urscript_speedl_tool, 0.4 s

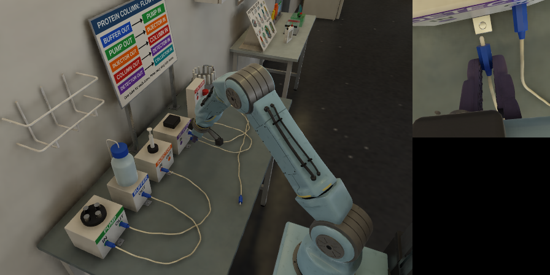R -58 755 896, -30 92 27, 38 -14 91, 12. Base. Camera 821, -1 64 77, 100 2 0

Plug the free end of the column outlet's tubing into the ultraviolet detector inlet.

speedl(in_tool([0.011, -0.060, 0.019, 0.00, 0.00, 0.00]), a=5)
rq_move(255)
set_base([0.000, 0.000, 0.000])
